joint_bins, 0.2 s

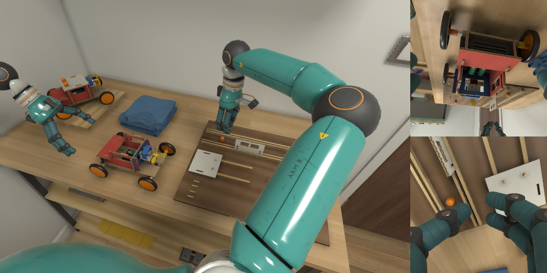R joints 145 72 -112 85 -61 85 68, 564 -274 150, -4 -1 -100, -84 54 3, 14, tips 0 -16 145, 12 15 146, -12 15 146. L joints 112 86 -74 99 -49 72 31, 516 192 139, -4 -57 -82, 100 -7 0, 120, tips 0 69 145, 12 -68 146, -12 -68 146. Torso joints 356. Base. Camera 40 -194 621, 71 -1 -71, 2 -100 3

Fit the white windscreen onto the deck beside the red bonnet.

119 138 131 121 124 130 90 32 128 128 128 128 128 128 128 128 128 128 128 128 128 128 128 128 241 128 128 128 128 128 128 128 128 128 128 128 128 128
